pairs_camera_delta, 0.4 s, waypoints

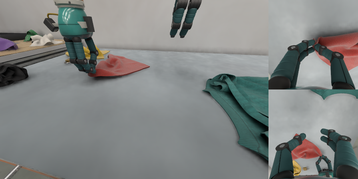R 113 -160 239, -1 82 58, -18 57 -80, 40, tips 0 -29 145, 12 28 146, -12 28 146. L -144 -68 292, 0 81 59, 18 -58 80, 0, tips 0 12 144, 12 -2 146, -12 -2 145. Base. Head 14 35. Camera 317, 0 -81 -58

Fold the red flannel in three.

R: position x=+0 y=+0 z=+0 grip=+1 thumb thumb_x=+0 thumb_y=+0 thumb_z=+0 index index_x=+0 index_y=+0 index_z=+0 middle middle_x=+0 middle_y=+0 middle_z=+0 | L: position x=-24 y=+30 z=-39 rotation rx=-0.3 ry=+0.0 rz=+0.1 thumb thumb_x=+0 thumb_y=-24 thumb_z=-13 index index_x=+0 index_y=+19 index_z=-11 middle middle_x=+0 middle_y=+18 middle_z=-10 | base forward=+0 left=+0 turn_left=+0.0 | head pan=+0.1 tilt=+0.1
